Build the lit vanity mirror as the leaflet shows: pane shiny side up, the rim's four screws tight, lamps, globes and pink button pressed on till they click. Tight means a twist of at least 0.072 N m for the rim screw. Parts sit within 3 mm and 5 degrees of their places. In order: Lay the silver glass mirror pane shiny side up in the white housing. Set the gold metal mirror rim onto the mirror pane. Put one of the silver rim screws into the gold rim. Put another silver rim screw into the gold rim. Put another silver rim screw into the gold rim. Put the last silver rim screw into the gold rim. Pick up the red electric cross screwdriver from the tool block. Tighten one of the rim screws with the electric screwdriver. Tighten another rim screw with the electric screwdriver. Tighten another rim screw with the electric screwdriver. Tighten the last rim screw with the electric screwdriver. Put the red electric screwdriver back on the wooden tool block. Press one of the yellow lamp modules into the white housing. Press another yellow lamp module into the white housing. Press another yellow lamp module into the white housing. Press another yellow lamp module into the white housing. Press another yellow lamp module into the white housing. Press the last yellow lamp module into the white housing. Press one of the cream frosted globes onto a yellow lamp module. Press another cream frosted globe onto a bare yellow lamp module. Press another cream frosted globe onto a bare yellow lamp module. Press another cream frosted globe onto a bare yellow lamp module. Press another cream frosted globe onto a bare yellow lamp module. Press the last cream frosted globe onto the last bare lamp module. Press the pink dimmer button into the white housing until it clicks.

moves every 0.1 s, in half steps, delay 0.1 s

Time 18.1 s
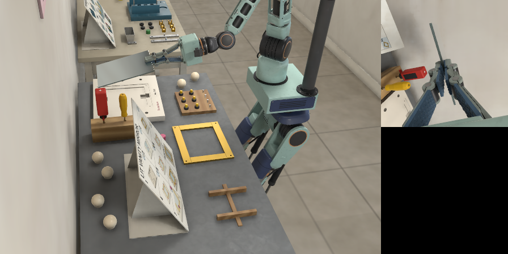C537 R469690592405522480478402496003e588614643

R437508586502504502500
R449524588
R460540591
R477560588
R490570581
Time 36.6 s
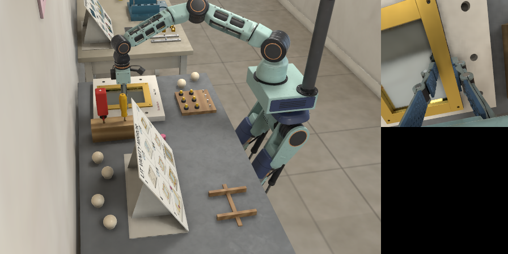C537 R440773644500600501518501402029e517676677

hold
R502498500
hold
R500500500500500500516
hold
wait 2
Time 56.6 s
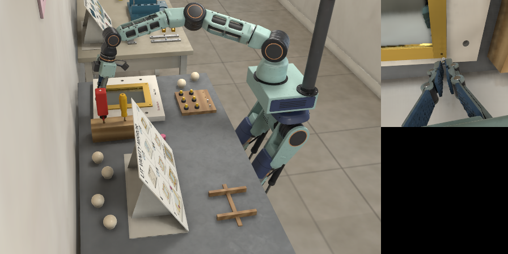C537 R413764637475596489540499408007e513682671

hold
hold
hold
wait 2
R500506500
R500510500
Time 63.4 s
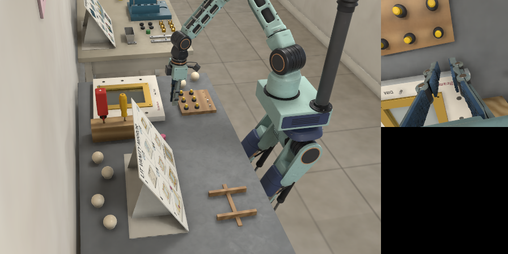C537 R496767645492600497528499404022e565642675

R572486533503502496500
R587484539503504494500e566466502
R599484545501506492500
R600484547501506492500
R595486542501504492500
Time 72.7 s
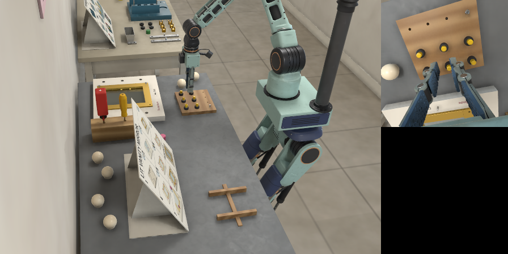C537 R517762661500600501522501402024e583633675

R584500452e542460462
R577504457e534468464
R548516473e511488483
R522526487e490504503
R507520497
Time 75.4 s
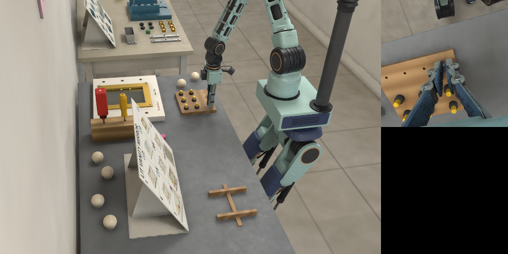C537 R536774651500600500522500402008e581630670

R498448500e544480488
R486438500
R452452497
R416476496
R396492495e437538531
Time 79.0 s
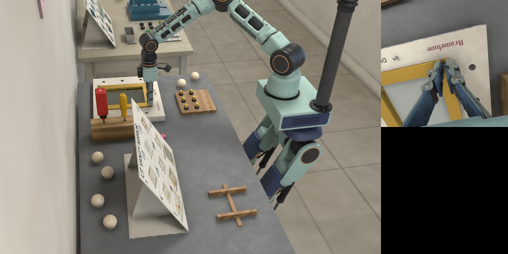C537 R468772647500600500522500402008e542661671

hold
R500498500500500500514
R500498500500500500513
hold
hold
hold
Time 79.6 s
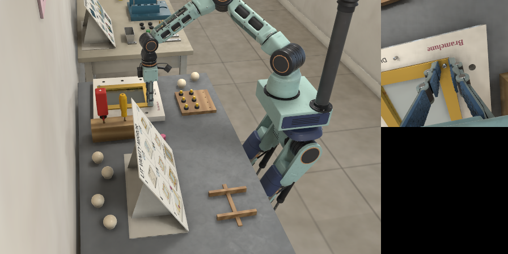C537 R468772647500600500522500402021e542661671

hold
R500484500e505498505
R500464500500500500540
R500440500500500500540
R500424498500500500540
R500410498500500500533
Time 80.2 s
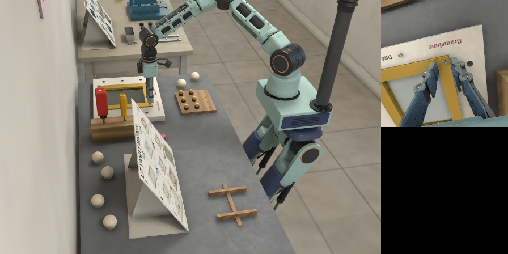C537 R468762647500600500522500402040e546655670

R500402500e524464491
R500406500e521470493
R500418500498500498500
R500438500
R500460500
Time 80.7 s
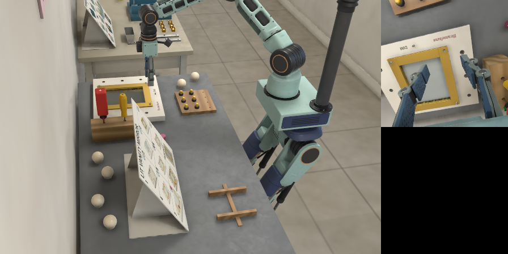C537 R467738647500600500522500402066e551647668

R500480500
R500494500
hold
hold
hold
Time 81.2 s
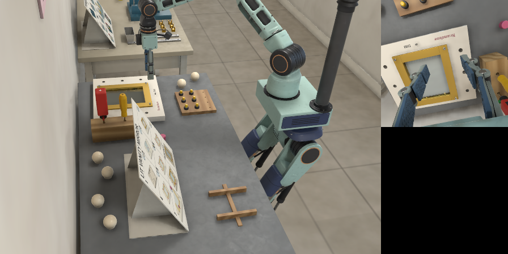C537 R468734647500600500522500402066e552646667

hold
B501498500
B503493500
B506486500
B509479500
B512473500
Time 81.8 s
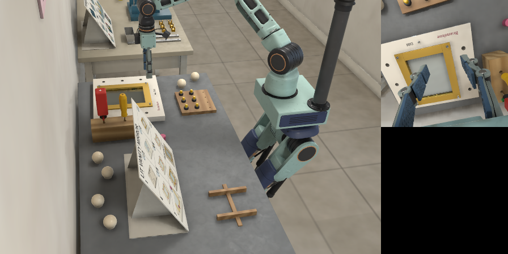C537 R464734652500600500522500402066e548646672

B514469500
B515468500
B515467500
B514468500
B513472500
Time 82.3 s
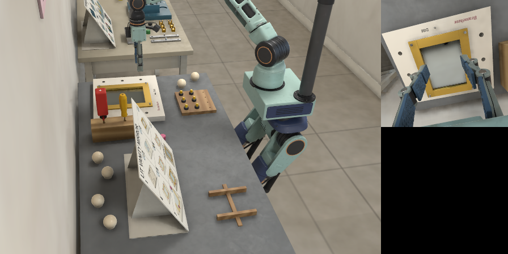C537 R453734668500600500522500402066e537646687

B511477500
B508482500
B505489500
hold
hold
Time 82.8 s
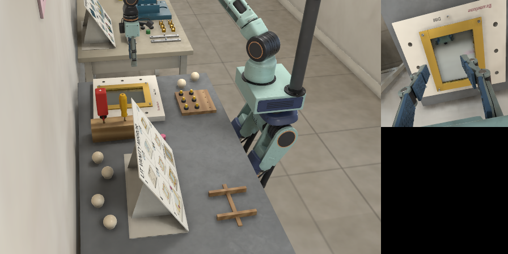C537 R447734675500600500522500402066e531646695

hold
R500500500
hold
hold
R495494481500500502500
R486488458499500504500
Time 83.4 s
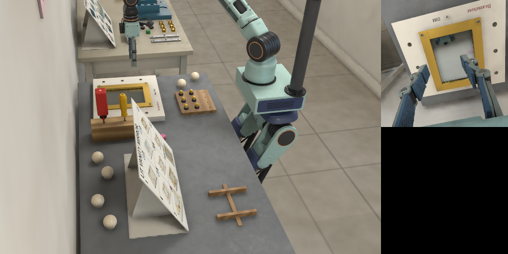C537 R447734674500600500522500402066e531646694

R480482432499500506500
R474476417499500508500
R471472409499500510500
R471474409498500512500e483494465
R471474409496500512500e483498467
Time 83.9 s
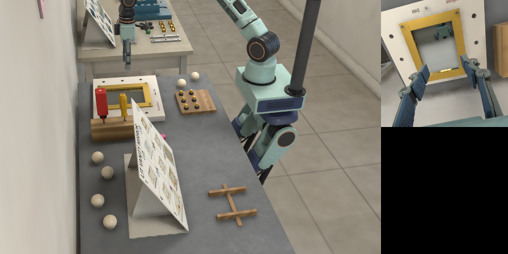C537 R441728654493600499522500402066e527643684

R471474407497500510500e479498461
R470472405497500510500e478500454
R471474407499500510500e479502452
R471474407498500512500
R470474405496500512500
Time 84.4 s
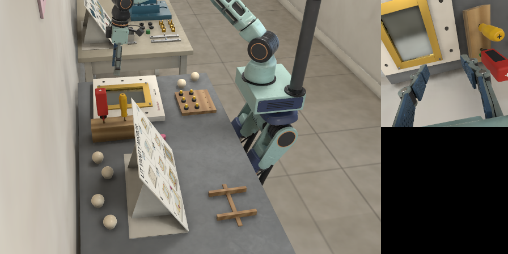C537 R434721628484599497522500402066e521644671

R471474407497500510500
R471474407499500510500
R472476413498500512500
R475484422496502512500e482514455
R482502447
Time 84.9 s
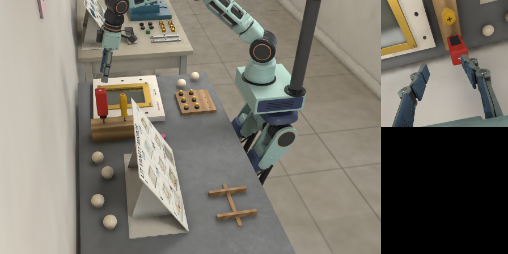C537 R426714604475597495521500402066e516647656

R490520474
R497516493500498502500
hold
R500500500
hold
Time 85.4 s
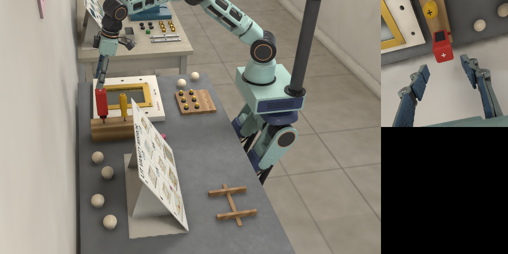C537 R425717598473596494521500402066e515648654

hold
hold
R502518500
R502540498
R502558498
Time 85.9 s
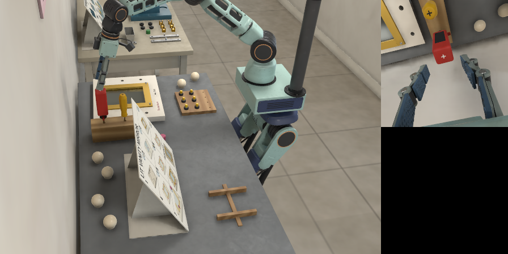C537 R425721598473596494522500402066e514649655

R500564500
R500566502
R500568500e486520512
R500568500
R500562500
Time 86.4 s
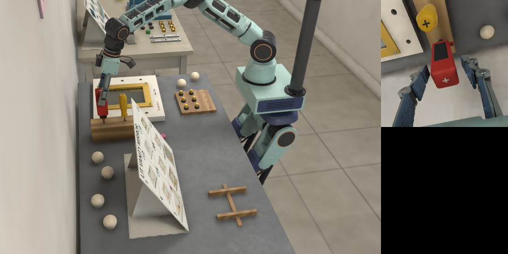C537 R425739598473596494522500402066e511653657

R500552500
R500534498
R500518500
hold
hold
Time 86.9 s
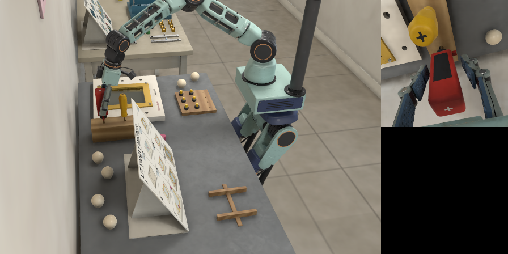C537 R425747598473596494522500402066e509656656

R500500500500500500460
R500500500500500500460
R500500500500500500460
R500500500500500500460
R500500500500500500460
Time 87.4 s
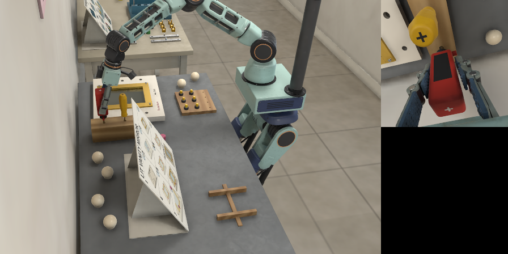C537 R425747598473596494522500402041e509656656

R500500498500498500490
R500500500500498500490
R500500500498500500490
hold
hold
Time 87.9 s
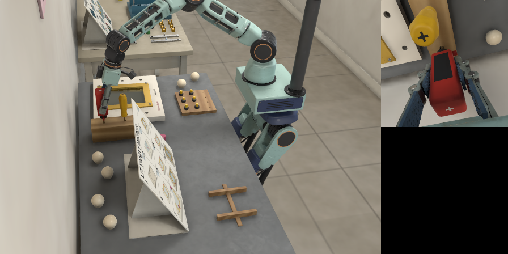C537 R425747598473596494522500402041e509656657

R500500498500500500500
hold
hold
R500478500
R500454500
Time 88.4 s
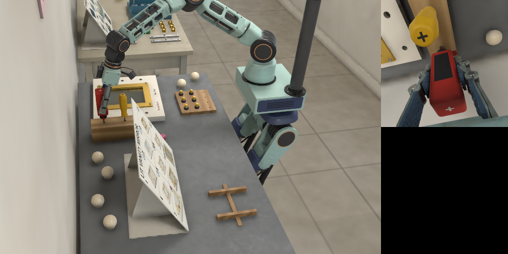C537 R425746598473596494522500402041e510655657

R502432500
R500428500e514482500
R500428500e512484500
R503430505e514480502
R525446526
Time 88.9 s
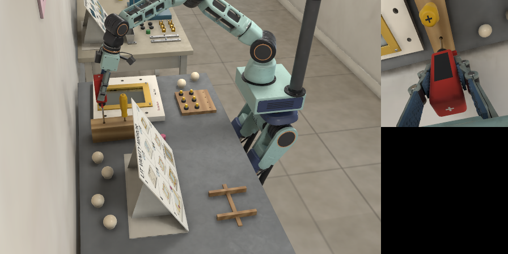C537 R425728598473596494522500402041e513650657

R547472551
R561490570
R570502577
R572510577
R572510577e565462552
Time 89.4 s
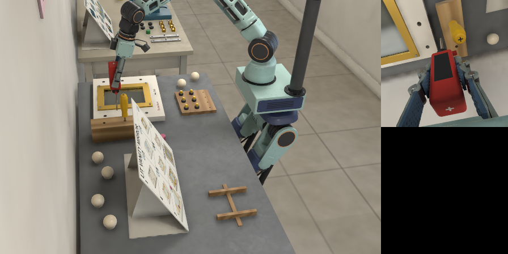C537 R441726616472596494522500402041e529636671

R570510577e568466548
R571512579e573466541
R572510577e574468533
R571510579e575472527
R566512574e570478522
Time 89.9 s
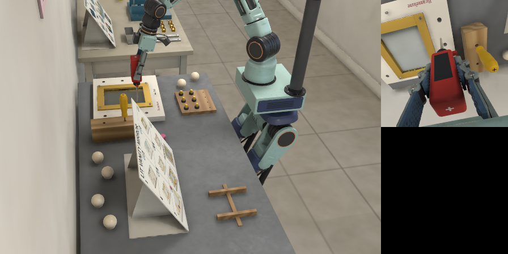C537 R460729638472596493522500402041e550627682

R557516565e558484519
R536522542e531494513
R518528517e503502507
R505520505
hold
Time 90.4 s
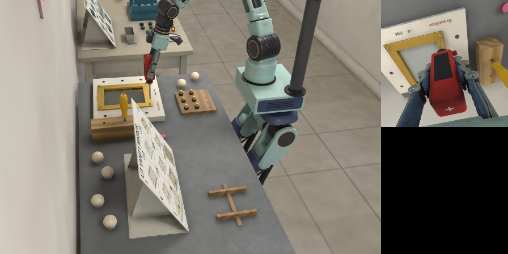C537 R468735647473596493522500402041e557625685

hold
hold
hold
R500506500
R498518500
R498524500
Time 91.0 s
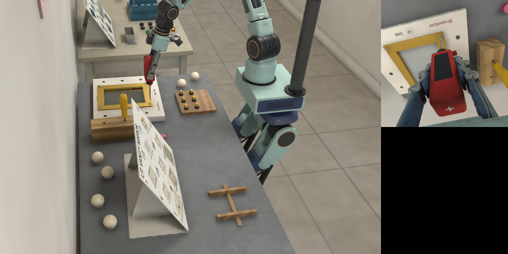C537 R468737647473596494522500402041e556625685

R498518498
R502512500
R502514500
hold
hold
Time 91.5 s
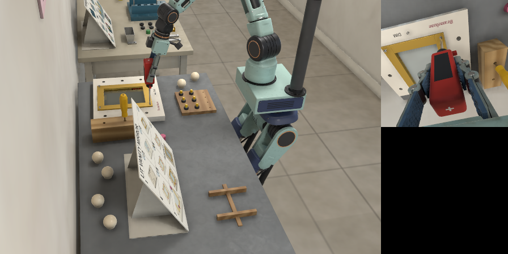C537 R468739647473596494522500402041e554626685

R500512500500502500500
hold
hold
R500514502
hold
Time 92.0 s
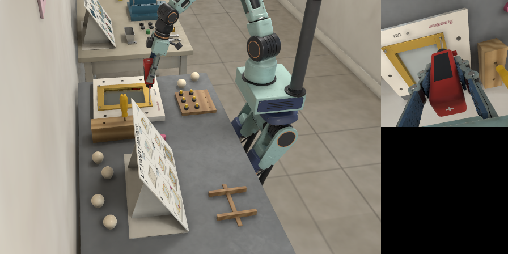C537 R468739647473596494521500402041e554626684

hold
hold
R500512502500502500500
hold
R500512500
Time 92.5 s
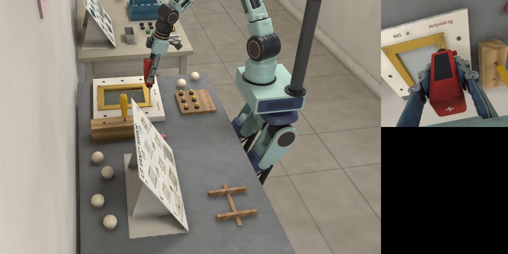C537 R468739647473596495521500402041e554626684

hold
hold
R500512502
hold
R500514502498502500500
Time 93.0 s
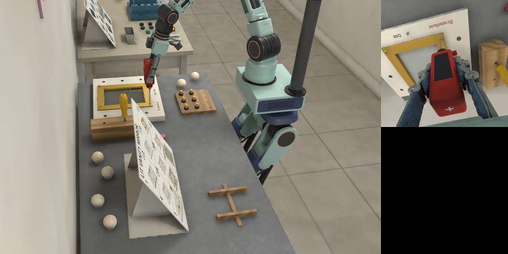C537 R468739647473596495521500402041e554626684

hold
hold
R500512500
hold
R500512500
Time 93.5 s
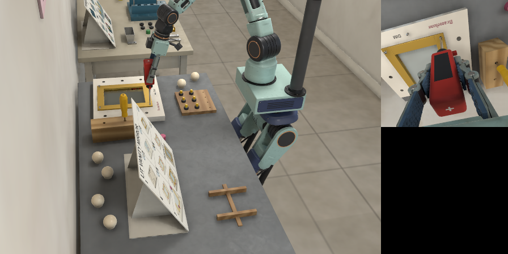C537 R468740647473596494520500402041e554626684

hold
R502512500500502500500
hold
R498500500500500500500
hold
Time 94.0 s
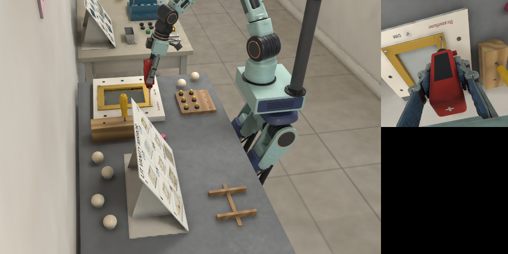C537 R468740647473596494522500402041e554626685

hold
hold
hold
R500500500500498502500
R500496500500490502500
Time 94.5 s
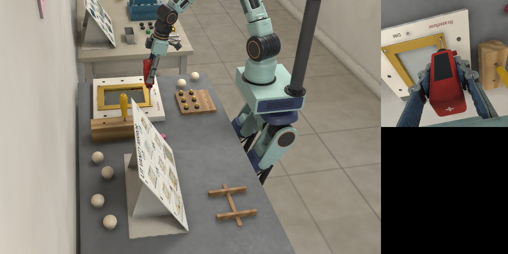C537 R468740647473596494523500403041e554626685

R500480500
R499460504500496500500
R499450518
R494452538
R490470565e523510536
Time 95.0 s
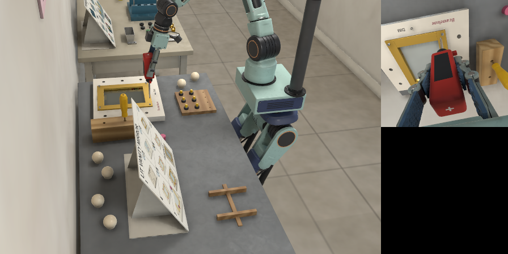C537 R467731651474596493527501404041e559625687

R487490587498500502500
R488502597
R488502597
R488502595
R488502595e507530548
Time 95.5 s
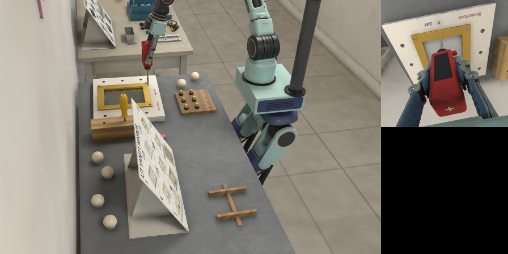C537 R463730676473596492527499404041e563631699

R489504589e507532546
R491510577500500502500e503528537
R493518549e499520524
R497522522e494510511
R499516504e494504501
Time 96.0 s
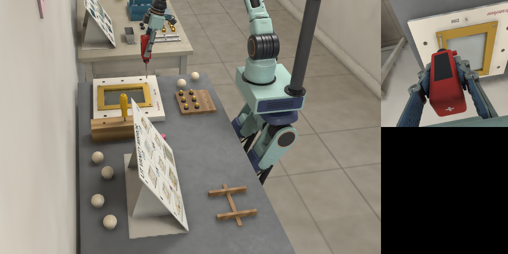C537 R461734693472596491527499404041e563638709

hold
hold
hold
hold
R498504498
R496518497
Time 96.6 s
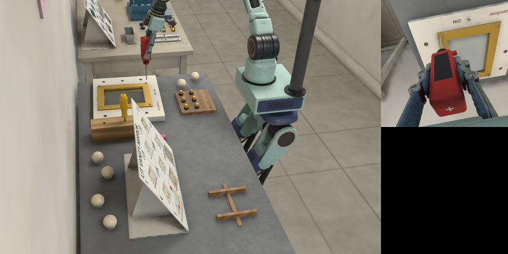C537 R461735693472596492527499404041e562638708

R494524497
R496518497
R500512500
R502514500
R500514500498502500500
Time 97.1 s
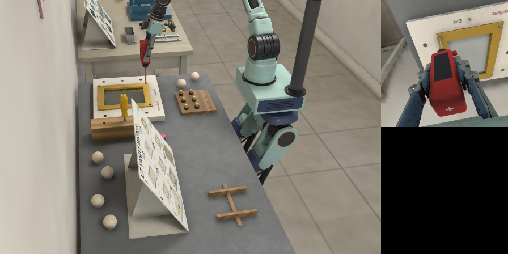C537 R460739692472596492527500404041e560639709

R500516500
hold
hold
R500514500
hold
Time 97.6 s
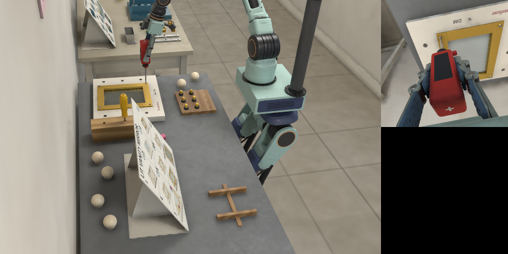C537 R460739692472596492526500404041e560639708

R500514500
hold
R500514500
R500516500
R500514500498502500500
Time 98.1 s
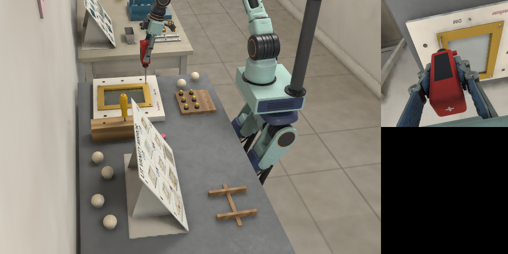C537 R460739692472596492526500404041e560639708

hold
R500516500
hold
hold
hold
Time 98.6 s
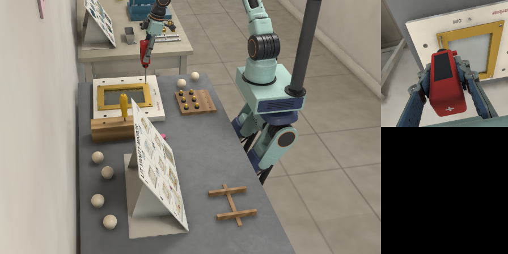C537 R460739692472596492526499403041e560639708

R500514500500502500500
hold
R500514500
R500516500
hold
